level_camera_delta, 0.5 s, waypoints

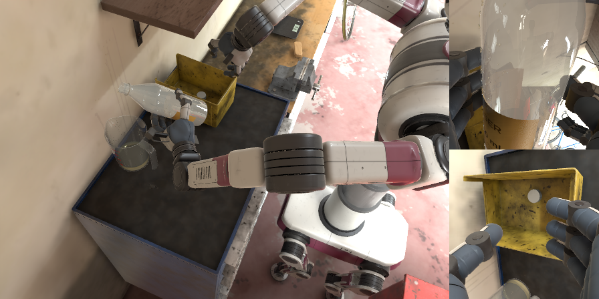R 33 723 811, -28 86 43, 83 45 -34, 42, tips 0 -30 145, 23 29 146, 0 29 147, -23 29 147. L -110 727 632, -30 0 95, 56 -81 18, 67, tips 0 43 145, 23 -41 146, 0 -42 147, -23 -43 147. Camera 957, 4 83 56, 100 -5 0

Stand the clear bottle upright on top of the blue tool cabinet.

R500500500500500500499t500500499i500501500m500500500r500500500 L533572500482500565486t500480497i500509499m500511499r500510499
